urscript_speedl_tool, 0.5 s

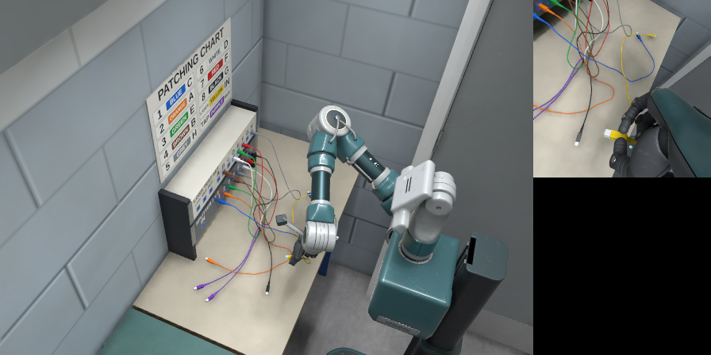R 118 1158 792, -34 93 -15, 32 26 91, 0, tips 18 36 106, 20 56 109, 6 45 63, -10 43 56, -22 42 51. Base. Camera 1345, 3 72 69, 100 -4 0

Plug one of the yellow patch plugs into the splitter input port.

speedl(in_tool([0.001, -0.001, 0.003, 0.00, 0.00, 0.00]), a=5)
rq_move(255)
set_thumb([0.000, 0.000, 0.000])
set_index([0.000, 0.000, 0.000])
set_middle([0.000, 0.000, 0.000])
set_ring([0.000, 0.000, 0.000])
set_little([0.000, 0.000, 0.000])
set_base([0.000, 0.000, 0.000])
